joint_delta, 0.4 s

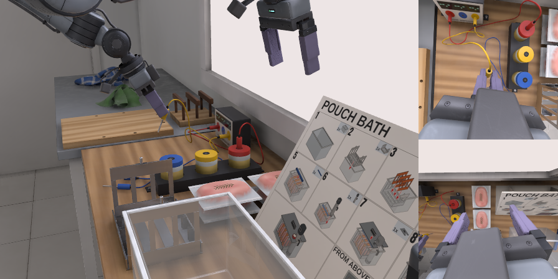R joints -32 4 -4 133 1 -86 4, 305 -234 1128, 28 0 -96, 0 -100 0, 94. L joints -46 13 -23 109 12 -32 -3, 187 145 958, 47 -15 -87, -29 -96 0, 13. Torso joints 748. Base. Camera -232 -859 1274, 46 82 -35, 87 -50 -2

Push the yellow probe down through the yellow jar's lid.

R500501499501500500501500 L543394412344578813444487 B500500500
